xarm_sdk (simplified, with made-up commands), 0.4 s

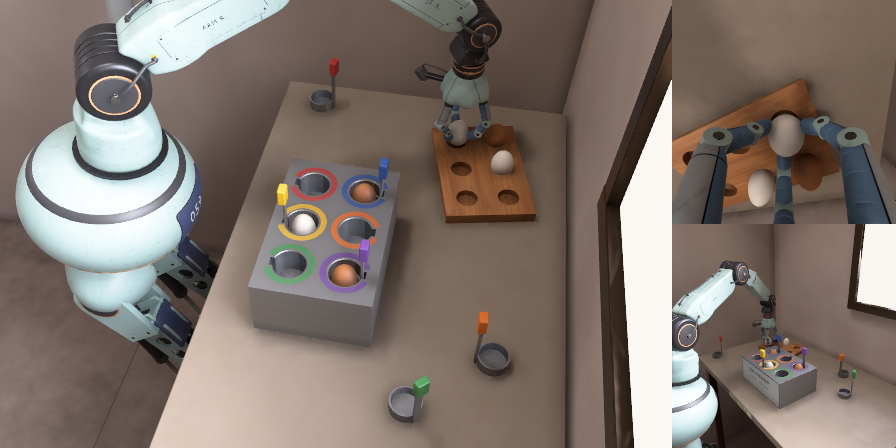R 566 222 55, -1 0 -100, 74 67 0, 36, tips 0 -24 147, 24 15 147, -22 13 146. Base. Camera 446 -960 1088, -7 66 -75, 99 10 -1
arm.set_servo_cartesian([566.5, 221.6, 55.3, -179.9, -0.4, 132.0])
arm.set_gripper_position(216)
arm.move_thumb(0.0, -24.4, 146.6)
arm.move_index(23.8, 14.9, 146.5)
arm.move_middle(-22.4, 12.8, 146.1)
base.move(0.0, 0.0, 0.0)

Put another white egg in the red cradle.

arm.set_servo_cartesian([509.9, 244.2, 116.1, -179.8, -0.6, 140.7])
arm.set_gripper_position(125)
arm.move_thumb(0.0, -13.9, 142.6)
arm.move_index(11.9, 5.4, 141.0)
arm.move_middle(-10.9, 6.8, 141.1)
base.move(-0.1, -0.1, 0.0)
